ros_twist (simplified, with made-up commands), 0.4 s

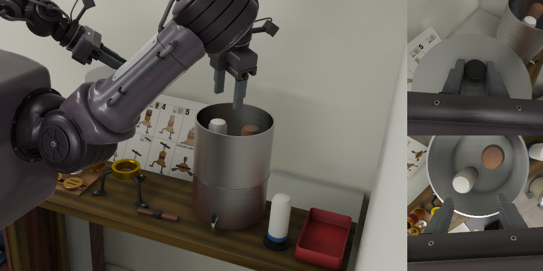R 466 -298 312, 13 9 -99, -47 -87 -15, 61. L 488 -1 312, 49 -67 -56, -80 -60 0, 29. Base. Camera -478 -738 751, 79 41 -46, 48 -88 4

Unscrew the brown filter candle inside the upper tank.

right_twist: {linear: {x: 0.014, y: -0.009, z: 0.000}, angular: {x: 0.01, y: -0.01, z: -0.04}}
right_gripper: {position: 0.061}
left_twist: {linear: {x: -0.001, y: -0.002, z: 0.000}, angular: {x: 0.00, y: 0.00, z: 0.00}}
left_gripper: {position: 0.001}
cmd_vel: {linear: {x: 0.000, y: 0.000}, angular: {z: 0.000}}
